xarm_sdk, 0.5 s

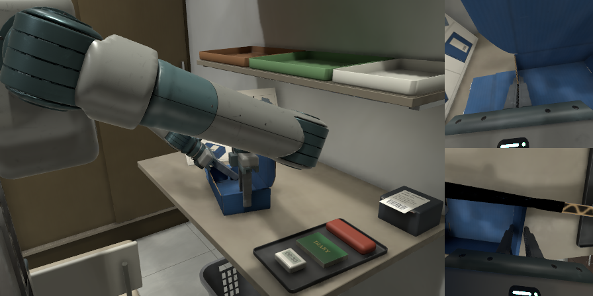R 544 74 43, 0 1 -100, -27 -96 -1, 27. L 627 282 20, 72 -20 -67, -27 -96 0, 2. Base. Camera 41 -753 581, 43 83 -35, 88 -48 -5
right.set_servo_cartesian([544.1, 74.0, 43.0, -179.5, 0.2, -15.9])
right.set_gripper_position(181)
left.set_servo_cartesian([627.3, 282.0, 20.0, 179.8, -48.0, -15.4])
left.set_gripper_position(16)
base.move(0.0, 0.0, 0.0)

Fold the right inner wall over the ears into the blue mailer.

right.set_servo_cartesian([544.4, 70.8, 41.3, -180.0, 0.0, -15.8])
right.set_gripper_position(2)
left.set_servo_cartesian([626.6, 283.6, 15.1, 179.9, -46.9, -15.5])
left.set_gripper_position(0)
